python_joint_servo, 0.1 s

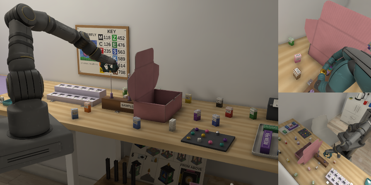R joints -83 34 -56 98 -13 36 104, 519 253 181, 31 29 -91, 68 -73 0, 3, tips 15 27 90, 16 48 91, 5 38 53. Torso joints 502. Base. Camera -170 -1005 498, 54 80 -28, 83 -56 -1
arm.servo_j([-1.450, 0.588, -0.971, 1.704, -0.235, 0.628, 1.808])
arm.gripper.move(0.003)
arm.move_thumb(0.015, 0.027, 0.090)
arm.move_index(0.016, 0.048, 0.091)
arm.move_middle(0.005, 0.038, 0.053)
torso.move(0.502)
base.move(0.000, 0.000, 0.000)

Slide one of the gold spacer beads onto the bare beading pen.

arm.servo_j([-1.449, 0.594, -0.969, 1.709, -0.234, 0.619, 1.812])
arm.gripper.move(0.000)
arm.move_thumb(0.016, 0.031, 0.088)
arm.move_index(0.016, 0.044, 0.089)
